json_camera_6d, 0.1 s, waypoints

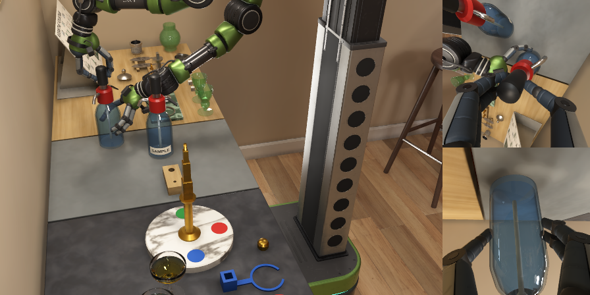R -374 -81 1664, -65 76 -7, 60 45 -66, 76, tips 0 -46 145, 12 47 146, -12 46 146. L -380 -229 1558, 28 73 63, -88 45 -14, 25, tips 0 20 144, 12 -23 146, -12 -21 146. Base. Camera 951, 0 -82 -57
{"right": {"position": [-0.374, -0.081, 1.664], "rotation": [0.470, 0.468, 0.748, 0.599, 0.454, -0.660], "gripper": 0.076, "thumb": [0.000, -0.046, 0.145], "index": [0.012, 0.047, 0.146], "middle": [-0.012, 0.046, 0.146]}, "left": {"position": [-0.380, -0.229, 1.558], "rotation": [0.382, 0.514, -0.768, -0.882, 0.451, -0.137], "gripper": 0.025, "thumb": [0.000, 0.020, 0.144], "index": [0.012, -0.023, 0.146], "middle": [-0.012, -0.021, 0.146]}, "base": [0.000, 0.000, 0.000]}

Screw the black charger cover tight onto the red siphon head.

{"right": {"position": [-0.374, -0.081, 1.664], "rotation": [0.466, 0.470, 0.750, 0.606, 0.448, -0.657], "gripper": 0.061, "thumb": [0.000, -0.023, 0.142], "index": [0.012, 0.028, 0.144], "middle": [-0.012, 0.028, 0.144]}, "left": {"position": [-0.380, -0.229, 1.558], "rotation": [0.383, 0.520, -0.763, -0.883, 0.449, -0.137], "gripper": 0.010, "thumb": [0.000, 0.003, 0.137], "index": [0.012, -0.007, 0.140], "middle": [-0.012, -0.008, 0.141]}, "base": [0.000, 0.000, 0.000]}
